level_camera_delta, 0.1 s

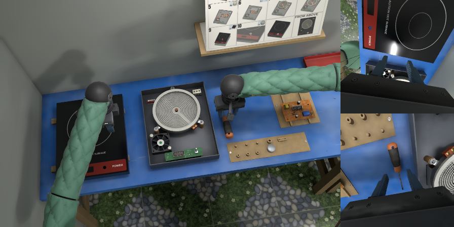R 171 1327 686, 0 100 0, -99 1 -14, 50. L -283 1233 608, 0 100 0, -14 0 99, 52. Base. Camera 1415, -4 89 46, 100 5 0

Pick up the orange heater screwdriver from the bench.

R500500500 L500500499500500500500 B500500500
